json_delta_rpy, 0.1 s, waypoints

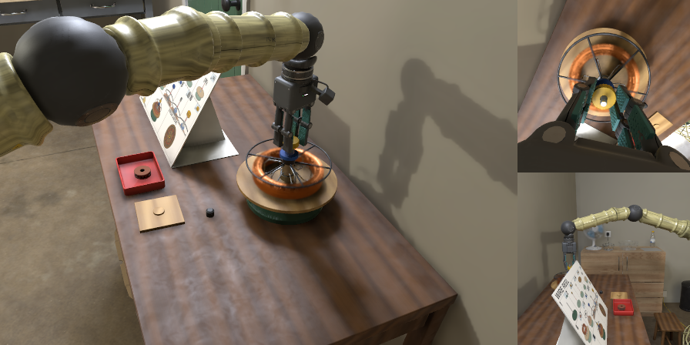R 1016 -310 176, 1 0 -100, -100 7 0, 34. Camera 360 -819 697, 59 54 -60, 70 -72 4

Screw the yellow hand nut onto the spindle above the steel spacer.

{"arm": {"position": {"x": 0.2, "y": -0.7, "z": 0.3}, "rotation": {"roll": 0.1, "pitch": 0.0, "yaw": -36.8}, "grip": 0.24}}
